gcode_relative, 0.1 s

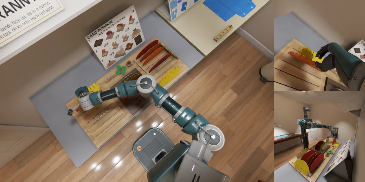R 658 147 152, 1 0 -100, 100 1 1, 15, tips 15 32 124, 24 62 125, 6 62 125, -10 40 66, -22 39 59. Base. Camera 271 44 1082, 20 -19 -96, -65 -76 1

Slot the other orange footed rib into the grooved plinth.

G91 G1 X-1.2 Y-0.6 Z-7.7 A0.0 B0.0 C0.0 S10.4
M100 (thumb) 0.0 1.9 0.0
M100 (index) 0.0 -2.0 0.0
M100 (middle) 0.0 -2.0 0.0
